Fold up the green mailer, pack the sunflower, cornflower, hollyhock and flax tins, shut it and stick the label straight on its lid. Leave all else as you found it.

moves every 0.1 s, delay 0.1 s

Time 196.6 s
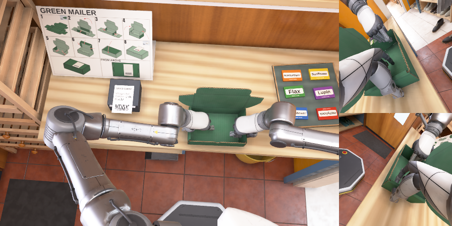C571 R567804328514599499401514509002t518538621i521565622m507549568r489546561e659727287 L524809336499600507400499493059t511499634i516395634m507453579r489457570e423723313

Rt502521491
R503505500t502521491
R502507500500501499500t502520491
R502509500499501498500t502521492m500499500
R502510500t502521492
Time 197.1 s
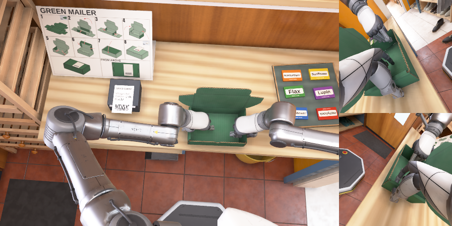C571 R567804329514599499401514509002t518538621i521564622m507550567r489546560e659727287 L524809336499600507400499493059t511499634i516395634m507453579r489457570e423723313

Rt502521492
R503509500500501499500t502521492
Rt502521492
Rt502521492i502483491
R503509500499501501500t502521492
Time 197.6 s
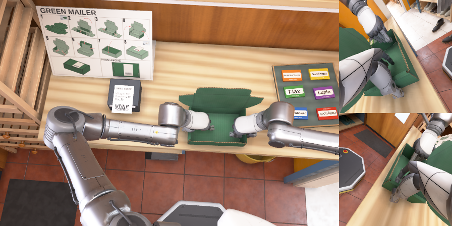C571 R567805329516599499402516509002t518537620i521562621m507549566r489546560e658728288 L524809336499600507400499493059t511499634i515395634m507453579r489457570e423723313

R504508500500501506500t502521492
R504508499501500511500t502521492
R505508499501500514500t502522492
R505508499500501515500t502522492
R505508499500501515500t502523492
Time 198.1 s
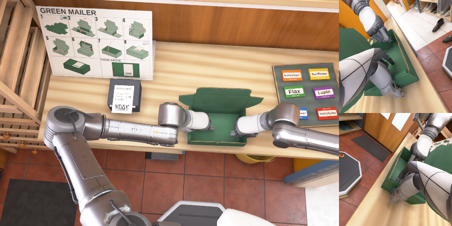C571 R567804329503600501400503509003t517536621i519561621m507551567r489546560e661728284 L524809336499600507400499493059t511499634i516395634m507453579r489457570e423723313

R505509500500501514500t502523491
R505510500500501510500t502523491
Rt502524491
Rt502524490
Rt502524490
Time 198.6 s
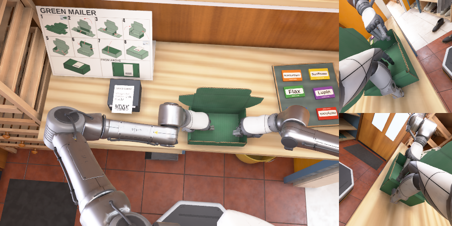C571 R567804329487599503401487509004t517535622i520560621m507551567r489546560e665727279 L524809336498600507400499493059t511499634i515394634m507453579r489457570e423723313

Rt502524490
R503514500t502524490
R503516500t502524490
Rt502524491
Rt502524491
Rt502524491
Rt502524490
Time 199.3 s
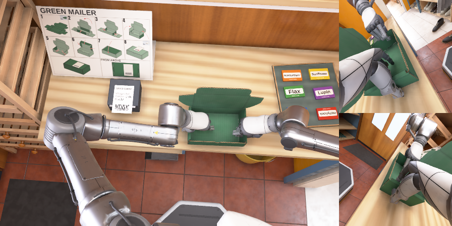C571 R567804329487599503401487509004t517535621i520560621m507551567r489546560e664728279 L524809336498600507400499492059t511499634i515394634m507453579r489457570e423723314

R504517500t502524490
R503519500t502524490
R503521500498501502500t502524491
Rt503524491 Lt500499500i501507501
R504521499498500502500t503525491
Rt503525491 Li502507502
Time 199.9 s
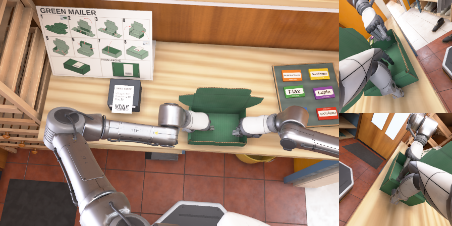C571 R566804329488599503401488510004t517534621i520559620m507551567r489546560e664728279 L524809336498600508400499492059t511499634i515394634m507453579r489457570e423723314

Rt503525491
R504520499t502523492i502489493
R504516499497500501500t501517495i501494496 Lt500501500i502505501
R503511500497500498500t501514497i501497498
R503506500498500497500t501511497i500499499
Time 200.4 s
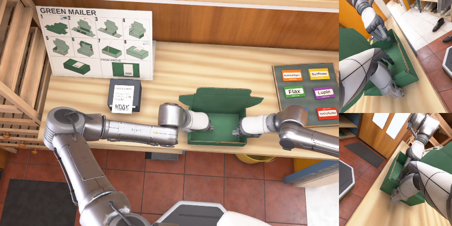C571 R567804329491600503401491509004t517535621i520559620m507550566r489546560e664728280 L524809336498600507400499492059t511498634i515394634m507453579r489457570e423723313

R503501499498500497500t501509498i500500501 Lt500499500i501507501
R501502499498501492500t500507498i499500500
R499503500498501487500t500505499
R498504500498500484500t500505499i500497499
R498504500498500484500t500504499 Li500506502
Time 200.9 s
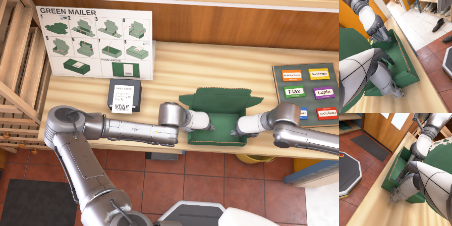C571 R567804329509600500401509510002t518537621i519563621m507549566r489546560e661728284 L525809337499600507400499493058t511498634i516395634m507453579r489457570e423723313

R498504500498501485500t500504499i500497500
R498505500499501486500t500504499i500498500
R498506500499500487500t500505499
R498505500499500488500t500505499m500500501r500500501
R499505500499500488500t500506499
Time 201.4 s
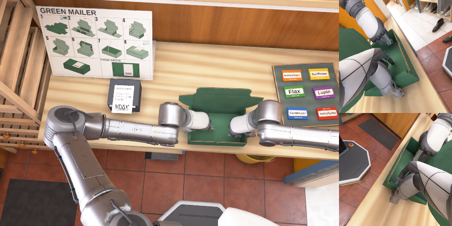C571 R568805329536593497407536510004t517535622i519563621m507548568r489546560e650728296 L524809336499600507400499493058t511498634i516395635m507453579r489457570e423723313

R499505499499500488500t500506499
R499504499499500492500t500506499m500500501
Rt500507498
Rt500507498
hold
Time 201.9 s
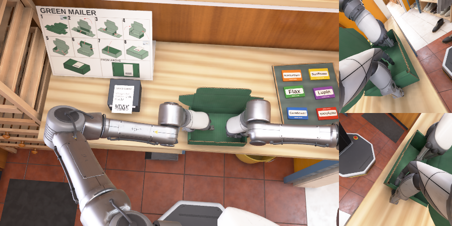C571 R568806329547588495412547509005t517534623i519562621m507548569r489546561e645727300 L524809336499600507400499493058t511498634i516395635m507453579r489457570e423723313

Rt501509497i501496499m500500501r500499501
Rt501517494i502490496m500499502r500499502
Rt503525490i504482491m500500501r500500501
R501502499t503527488i504481489m500500499r500501500
Rt502526489i504481489r500501498
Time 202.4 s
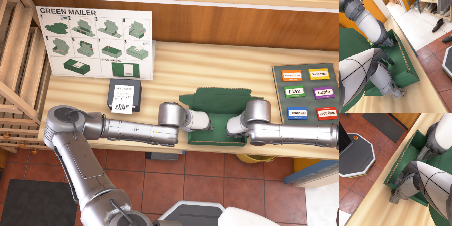C571 R568806329547588495412547509002t517536622i519561621m507548570r489546562e645728300 L524809336499600507400499493058t511498634i516395635m507453579r489457570e422723313

Rt502525489
R500502499t502525490m500501499
Rt502525490
R500502499t502525490
Rt502524489i504480488
Rt502524489
Rt502524489
Rt502524490
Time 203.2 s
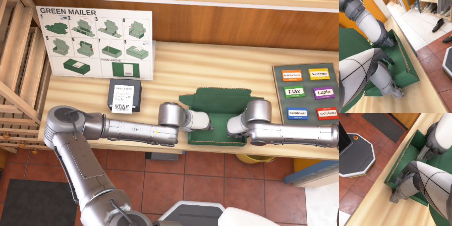C571 R568806329546589495412546509002t517537622i519561621m507549568r489546560e645727299 L524809336499600507400499493058t511498634i516395635m507453579r489457570e422723313

R500502499500500501500t502524490
R501503499500500507500t502524490
R502503499501500513500t502524490
R502502499502500516500t502524490
R502501499501500515500t502524491
R503501499501501514500t502524491e517499483
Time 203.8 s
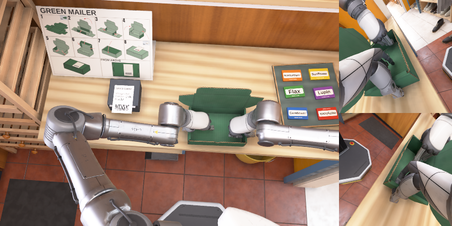C571 R568807329531595497405531509001t518537621i520559621m507550568r489546560e652728293 L524809336499600507400499493058t511498634i516395635m507453579r489457570e422723313

R503501499501501514500t502525490i504484489
R504501499501501515500t502525489i503485490
R504502499501501515500t502526489m500497500 Lt500501500i501504501
R505502499501501516500t502527489i503488492m500497500 Li501505501
R505502499501501516500t502527488m500497500 Lt500502500i501505501m500500501r500500501
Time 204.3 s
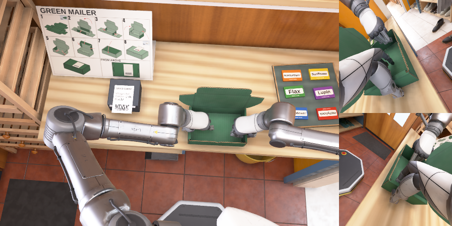C571 R567806329509600499401509509003t517535622i521555619m506553570r489546560e659728286 L524809337499600507400499493059t511498634i515394634m507453579r489457570e423723313

R506503499501501515500t503528488i502490493m500497500 Li501506501
R505504499501501512500t503529487m500497500 Li502508502r500500501
Rt503529487i502491494m500498500 Li502509502
R504505499500502505500t503529487m500498500 Li502511502
Rt503529486 Li502512502
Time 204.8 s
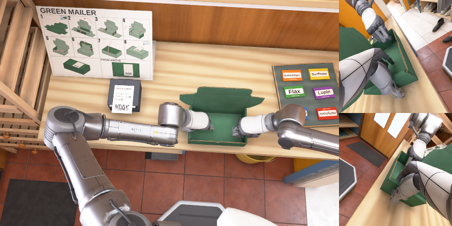C571 R567805329492600502401492509005t517534624i521554619m506556573r489546560e663727281 L524809337499600507400499492061t510500634i515393634m507453580r489457571e423723313

Rt504530486 Li502512503
R501500500500500500500t504530486 L501500500500500500500i503513503
Rt504530485 Li503514503
Rt503529485
Rt503528486
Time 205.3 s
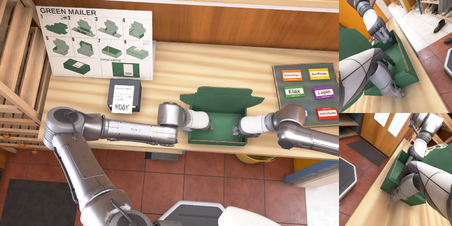C571 R567805329494600502401494509004t517535624i520555620m506556574r489546560e663727281 L525809337501600507400501493057t510500634i517401636m507453580r489457571e422723313

Rt503529486
R501501499500501504500t504529486 L497503498500500503500i500506500
R502504499499501507500t504529486 L495507499499500506500i500504500
R504506499499501510500t504528486i502491494 L494510499499499508500
R504507499499501512500t504529486
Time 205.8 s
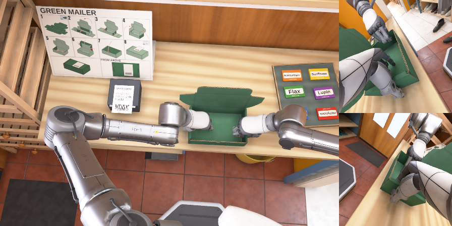C571 R567805329491600502401491509005t517534624i520555620m506557574r489546560e664727280 L525809337498600507400499493058t510500634i517399636m507453580r489457571e423723314

R503507499499501512500t504528487i503488492 L495511500i501507501
Rt504528487
R502507499499501505500t504529487i503488491 Li501509501
Rt504529487
Rt504529487
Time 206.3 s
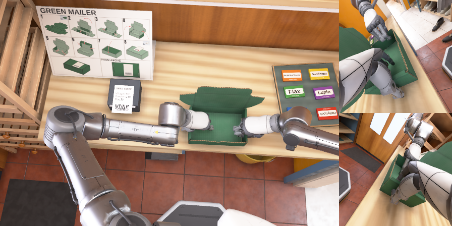C571 R567804329480598503402480509007t517533623i520555620m506558575r489546560e665727278 L524809336497600507400498492059t510500634i516396635m507453580r489457571e423723314

R502508499t503527489i502490493 Li501511502
R502511499t503524490i502492494
R501513499t502522491i501494495
Rt502521492i500495496 Li501512502
Rt502520493i499496497
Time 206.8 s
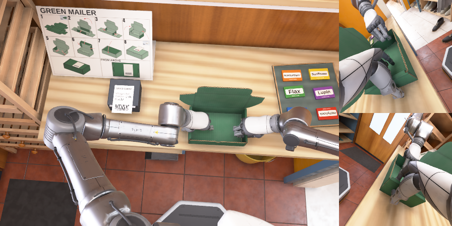C571 R567805329480598503402480509007t517533622i521555620m506558575r489546560e665727278 L524809336498600507400498492059t510500634i516396635m507453580r489457571e423723314

Rt502520494i501497498 Li502512502
Rt502520494 Li502512502
R502513499t502519494
R502515499498500502500t502519494i500497498
R501516499t502519494 Li502513501
R501516499t502519494i500498498
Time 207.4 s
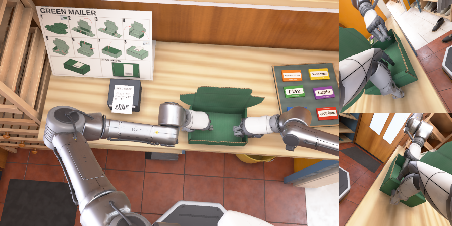C571 R567805329481598503402480509008t517532622i521555620m506558575r489547560e665727279 L524809336498600507400498492059t510500634i516397635m507453580r489457571e423723314

Rt502519495
Rt502519495
Rt502519495 Li502513502
R502514498497501503500t502519495 Li502514502
Rt502519495
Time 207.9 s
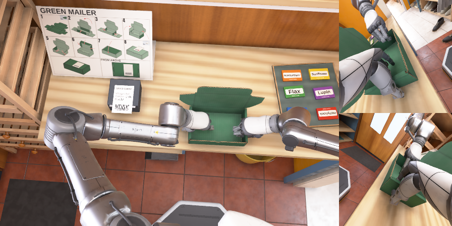C571 R567805329481598504402481509008t517532622i520555619m506558575r489547559e665727279 L524809336498600507400498492059t510500634i516397635m507453580r489457571e423723314

Rt502519495
R502514498t503524492i502493496
R502515498t503526491i502492495 Li502515502
R502516498t503526491
R502517498t503526491
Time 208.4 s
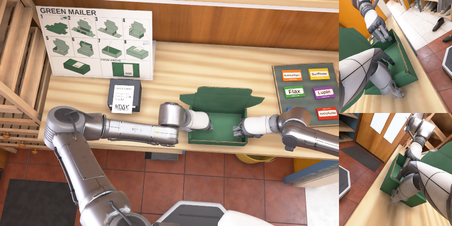C571 R567805329482598504402481509008t517532622i523554619m506558575r489547559e665728279 L524809336498600507400498492059t510500634i516397635m507453580r489457571e423723314

Rt503526491
Rt503526491
Rt503526491 Li502516501
Rt503526491
Rt503526491
R502515498t503526491 L496510500
R501511499t503526491 L496509500
R501508500t503526491 L496508501i503516502
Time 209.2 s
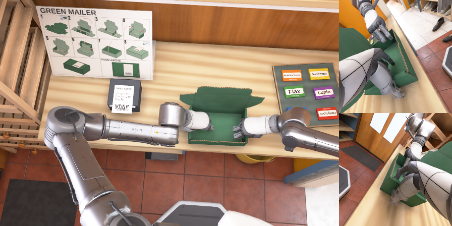C571 R567805329482598504402482509007t517532622i524554619m506558575r489547559e665728279 L524809336497600508400498492059t510500634i516398635m507453580r489457571e423723314

R501505502t503526491 L496508503
R501504506t503526491 L496508506499500505500
R501504511t503526491 L496508510
R501504514t503526490 L496508513i500516501
R501504514t503526490 L496509514
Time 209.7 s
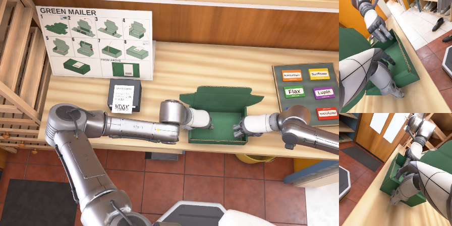C571 R567805331482598503402481509007t517532623i524554619m506558576r489547560e664727280 L525808339497600507400498493058t510500634i519398636m507453580r489457571e424721315

R501504510t503526490 L496510510i499515501
R501504505t503526490 L495511505i498514501
Rt503526490
Rt503526490 L495512501
Rt503526490 Li499513501
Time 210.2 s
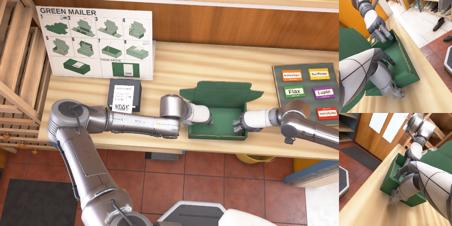C571 R567805335481598503402481509007t517532623i524554619m506558576r489547560e663727282 L525808342498600507400498493057t510500634i517400636m507453580r489457571e426719317

Rt503526490
Rt503525491m500497499 Li499512501
R501503501498500501500t501512497i498496498m500499500
R502500501498500498500t500499500i500500501m500500501 Li498511501
R503497500498500496500i501500500e500491506
R504494500498501494500i501500499 Li498510501
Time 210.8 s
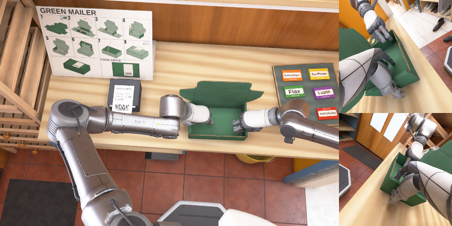C571 R567805335485599502402485509008t517533623i524556621m506558576r489547560e662727283 L525809342498600507400499493057t510500634i517400636m507453580r489457571e426719317

R504489500499502494500t499498500i500500498m500500499
R503484499500502494500t500498500i500501498m500498499r500500501
R501478499501505495500t499496500i498508500m500495501r500498505 Li498509500
R499473500502510497500t500497500i495510501m500493502r500497507
R496474501505515500500t500499500i492511502m501493503r500497507
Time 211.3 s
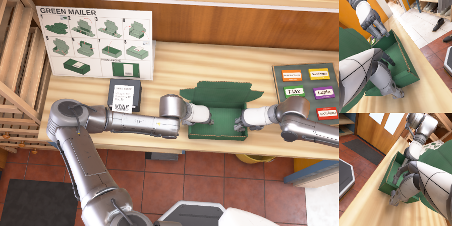C571 R569797335496600502401496516014t516529623i525564621m506555577r489545563e663721285 L525809342498600507400499494057t510500634i517400636m507453580r489457571e426719317

R493478500508520502500t500502499i494505501m501495502r500499506 Li498508501
R491481500511523503500i497501501m501497502
R490482500513524504500t500502500m500498501 Li498507501
R490484502513525504500r500500501
R491486504513525504500 Li498507501
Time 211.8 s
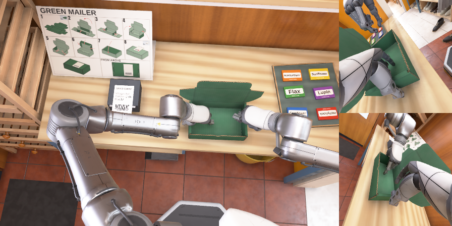C571 R566785336497598520415487551013t516530622i518571624m507548580r489543571e665735272 L525809342498600507400498494057t510500634i516400636m507453580r489457571e426719317

R490490509514525506500
R490495514515524508500 Li497506501
R490499519515523509500 L495511502
R491502521515522509500
R491503524513519508500
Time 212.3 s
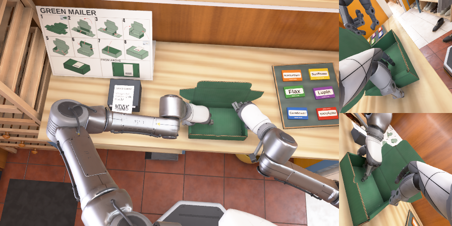C571 R561781344498590544447462576012t516531622i518571624m507547580r489543571e648763256 L525809342498600507400499494058t510500634i516399636m507453580r489457571e426719317

R491501527510516506500 Li498506500
R493501532504512504500
R496502536497506502500e482499528 Li498506500
R498503536490502501500e494487540 Li500506501
R501506533486500501500e497482542
